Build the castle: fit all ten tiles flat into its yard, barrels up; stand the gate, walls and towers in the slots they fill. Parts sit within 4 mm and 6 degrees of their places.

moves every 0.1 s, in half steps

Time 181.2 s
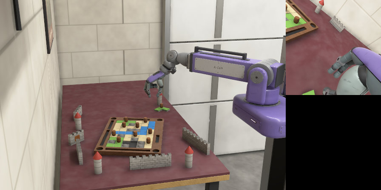C518 R521646691499600500400500490029t515526622i524569623m506570623r492531578l482532570e568597680

R556516532500456500500
R538518521500468498500
R527520515499478498500
hold
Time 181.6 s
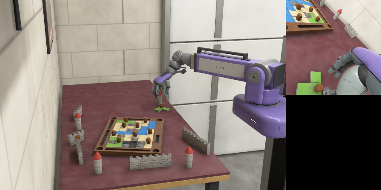C518 R530649695499600500405499468029t515526622i524569623m506570623r492531578l482532570e573600690

R504504501500496498500
hold
hold
hold
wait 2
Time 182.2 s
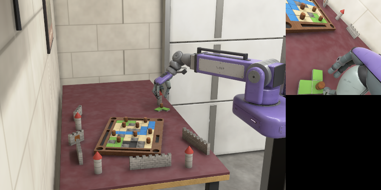C518 R531651696500600500406500465029t515526622i524569623m506570623r492531578l482532570e573600691

R500500498
hold
hold
R500500500
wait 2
R500522500
R500544500
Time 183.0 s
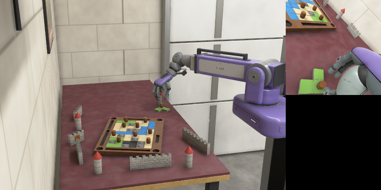C518 R531654696500600500406500465029t515526622i524569623m506570623r492531578l482532570e573601690

R500550498
R500540498t500501500i500499500m500499500
R500526498t500504500i500496500m500496500
R500518500
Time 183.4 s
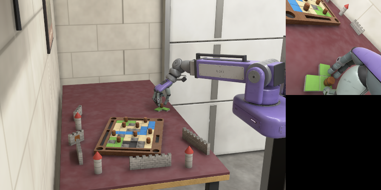C518 R531661696500600500406500465025t515528622i524567623m506568623r492531578l482532570e573608691

Rt500504500i500496500m500496500
R500504500t500504500i500495500m501496500
Rm501496500
Rt500504500i500495499m500496500
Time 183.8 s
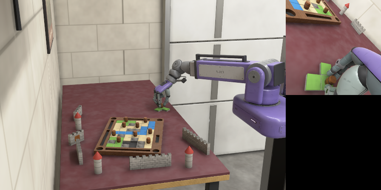C518 R531662696500600500406500465017t515532622i524563623m507563623r492531578l482532570e573609691

Rt500504500i500496499m500496500
Rt500504500i500496499m500496500
Rt500499500i500503501m500495500
Rt501504498i499502500m500498499r500500499
Rt502513495i499497499m499495497r500499496l501499497
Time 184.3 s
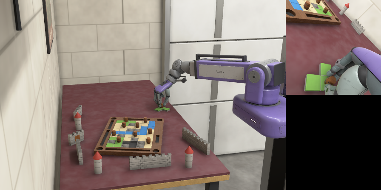C518 R531662696500600500406500465013t515532622i524562623m507560623r492531578l482532570e573609691

R500494500i499496499m499496497l502499496
R500484500t500508498i500497500r500499496
R494474492500502500500t500509497i499496499m500494498r500499496l502500496
R480466479500508500500t500510496i499494498m500493497r500499496l501499496
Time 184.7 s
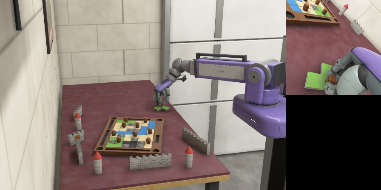C518 R530660695500600500406500465010t516536621i524561623m506560622r492530574l483531566e572607690

R460466460500514502500t500512496m500492497r500499496
R440468443499520504500i499494499r500499496l501499496
R426472431499522504500r500499496l501500496
R421476426501522504500t501515494i499493498m500491496r500499496
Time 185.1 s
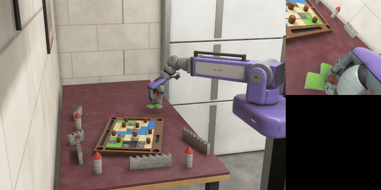C518 R521654687499600500403499475010t515536621i523561622m506560623r492529570l484530561e566602679

R422478422501522504500t501517493i499492498m500490496r500499496l500500498
R425482418501522504500t501518492i499491497m499489495r500499496l500500498
R428482415501520504500r500500496
R434484413501520506500m499489495l500501499
